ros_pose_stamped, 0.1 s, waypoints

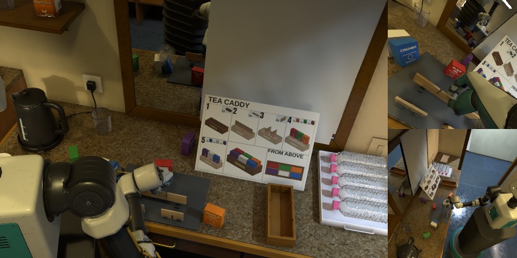R 371 -330 81, 0 0 -100, 93 -36 0, 0, tips 15 39 124, 23 54 125, 6 54 125, -10 40 61, -21 40 55. Base. Camera -552 -296 1230, 72 -12 -68, -14 -99 3
pose: {position: {x: 0.3711, y: -0.3302, z: 0.0807}, orientation: {x: 0.824, y: 0.566, z: 0.002, w: 0.001}}
gripper: {position: 0.0000}
thumb: {thumb_x: 0.0154, thumb_y: 0.0386, thumb_z: 0.1236}
index: {index_x: 0.0232, index_y: 0.0537, index_z: 0.1251}
middle: {middle_x: 0.0062, middle_y: 0.0537, middle_z: 0.1249}
ring: {ring_x: -0.0099, ring_y: 0.0403, ring_z: 0.0610}
little: {little_x: -0.0208, little_y: 0.0399, little_z: 0.0549}
base: {forward: 0.0000, left: 0.0000, turn_left: 0.000}

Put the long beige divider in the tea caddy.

pose: {position: {x: 0.3722, y: -0.3322, z: 0.1092}, orientation: {x: 0.822, y: 0.569, z: 0.002, w: 0.005}}
thumb: {thumb_x: 0.0173, thumb_y: 0.0534, thumb_z: 0.1178}
index: {index_x: 0.0213, index_y: 0.0448, index_z: 0.1214}
middle: {middle_x: 0.0055, middle_y: 0.0458, middle_z: 0.1209}
ring: {ring_x: -0.0099, ring_y: 0.0402, ring_z: 0.0588}
little: {little_x: -0.0201, little_y: 0.0400, little_z: 0.0545}
base: {forward: -0.0001, left: 0.0007, turn_left: 0.001}
